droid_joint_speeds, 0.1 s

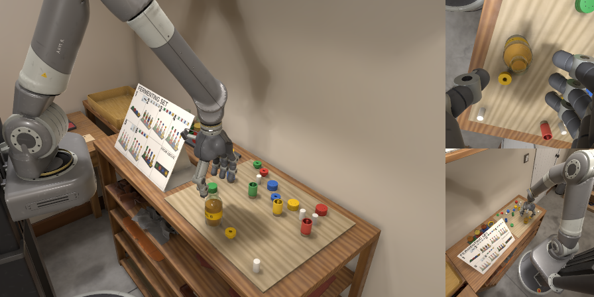R joints 22 20 9 125 -12 39 -55, 488 -96 172, 4 3 -100, 84 54 5, 76, tips 0 -51 176, 30 48 178, 0 48 178, -30 48 178. Torso joints 810. Base. Camera 140 -897 796, 37 78 -50, 91 -42 1

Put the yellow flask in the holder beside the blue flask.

[-0.06, 0.34, -0.05, 0.03, 0.04, -0.42, 0.18, 0.50, 0.000, 0.000, 0.000, 0.000, 0.000, 0.000, 0.000, 0.000, 0.000, 0.000, 0.000, 0.000, -0.001, 0.000, 0.000, 0.00]
